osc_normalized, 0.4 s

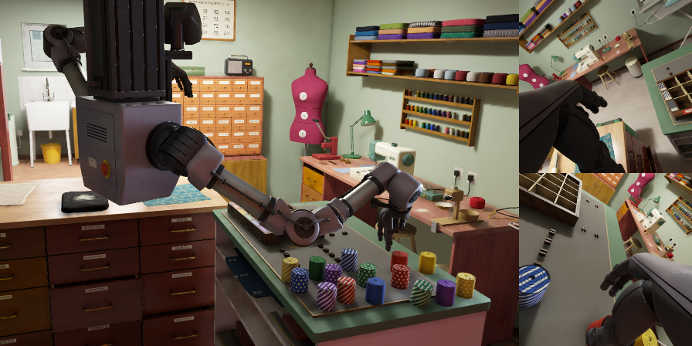R 602 -452 1006, 0 0 -100, 71 71 0, 58, tips 15 11 125, 24 83 125, 5 83 125, -11 40 66, -27 38 60. L 416 414 1378, 0 0 -100, -100 0 0, 96, tips 15 12 123, 26 -105 124, 5 -106 125, -16 -106 122, -40 -102 103. Base. Camera -599 -1216 1545, 65 72 -24, 75 -66 3

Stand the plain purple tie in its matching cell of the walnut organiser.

[0.000, 0.000, 0.000, 0.000, 0.000, 0.000, -0.21, 0.000, 0.000, 0.000, 0.000, 0.000, 0.000, 0.000, 0.000, 0.000, 0.000, 0.000, 0.000, 0.000, 0.000, 0.000, 0.000, 0.000, 0.000, 0.000, 0.000, 0.000, -1.00, 0.000, 0.000, 0.000, 0.000, 0.000, 0.000, 0.000, 0.000, 0.000, 0.000, 0.000, 0.000, 0.000, 0.000, 0.000, 0.131, -0.640, -0.128]
